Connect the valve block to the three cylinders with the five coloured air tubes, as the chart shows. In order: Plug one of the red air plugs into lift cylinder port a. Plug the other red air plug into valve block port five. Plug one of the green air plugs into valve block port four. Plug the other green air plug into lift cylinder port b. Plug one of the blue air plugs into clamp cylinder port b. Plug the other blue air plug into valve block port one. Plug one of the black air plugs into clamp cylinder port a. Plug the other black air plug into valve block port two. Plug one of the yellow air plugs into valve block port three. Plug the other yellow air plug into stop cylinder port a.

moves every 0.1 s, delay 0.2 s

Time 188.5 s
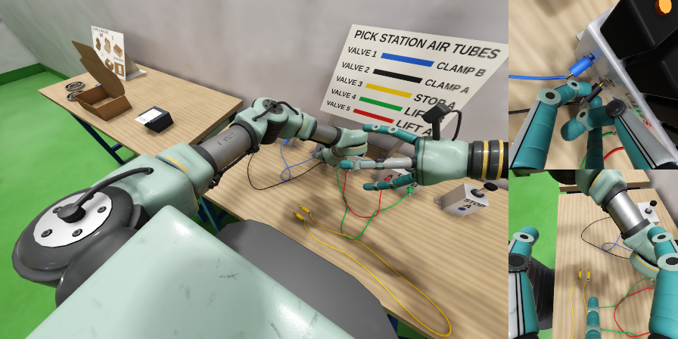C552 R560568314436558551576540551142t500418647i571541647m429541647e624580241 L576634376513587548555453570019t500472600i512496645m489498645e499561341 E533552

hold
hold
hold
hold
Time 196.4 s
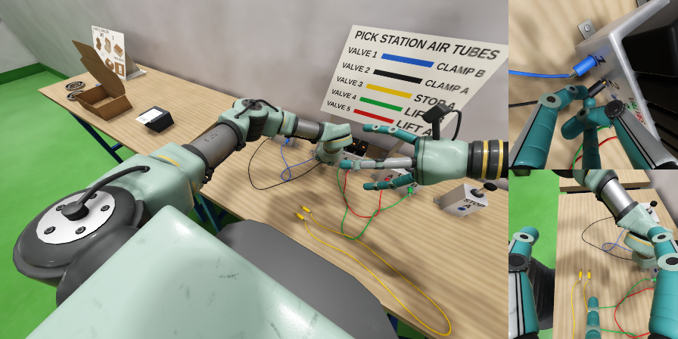C552 R560568315436558551577539551142t500418647i571541647m429541647e625580241 L576634376525587541546452574023t500472601i509488648m491488648e493564345 E533552

L506498509513500517500
L504498510507499506500t500500501
L500498512499499494500
L497498513493500483500
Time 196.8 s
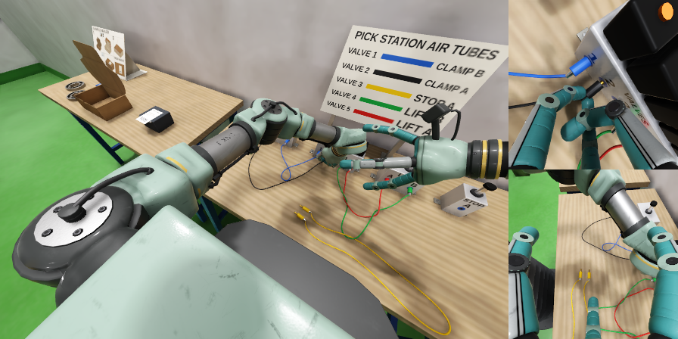C552 R560568315436558551577540551142t500418647i571541647m429541647e625580242 L577634376509586551555453569026t500472600i510485648m492486648e504561340 E533552

L496498513491500481500
L496500508494500485500
L496501503
L496502498
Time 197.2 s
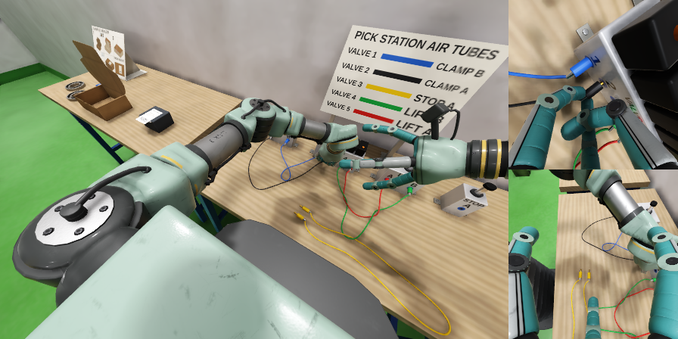C552 R560568315436558550577539551142t500418647i571541647m429541647e625580242 L576633376522588543547452574026t500472601i509485648m491485649e498562343 E533552

L496502495
L496502495501500499500
L496501496
Lt500500502i488504494m513505494
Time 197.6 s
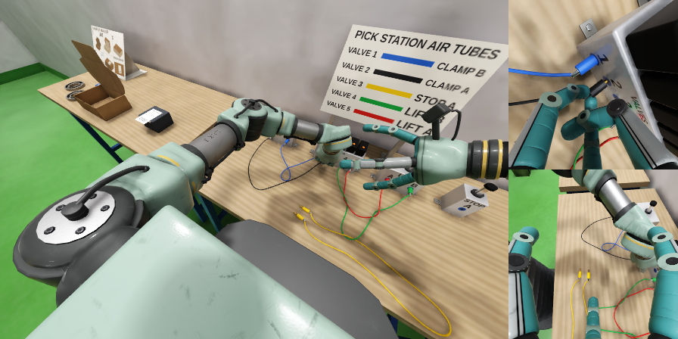C552 R560568314436558550576540551142t500418647i571541647m429541647e625580241 L574634374525587542545451574018t500472601i509493647m491493648e491564345 E533552

Lt500500501m513503494
hold
hold
Lt500500498i488501495
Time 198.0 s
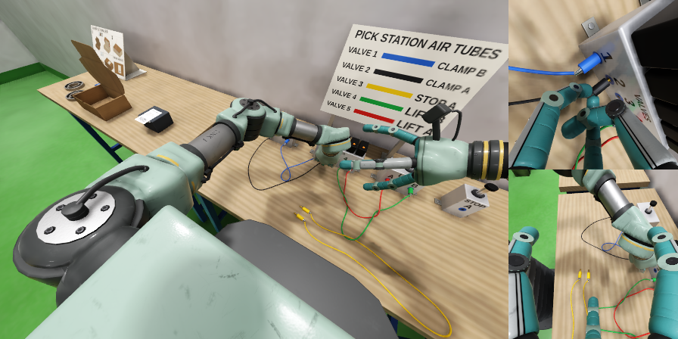C552 R560568314436558550577540551142t500418647i571541647m429541647e625580240 L574634373526587543545450574017t500472602i509495647m491495648e491564345 E533552

L498499499m513502494
hold
Li508496499m493496499
hold
Lt500500501m493495500
Li507494501m492495501
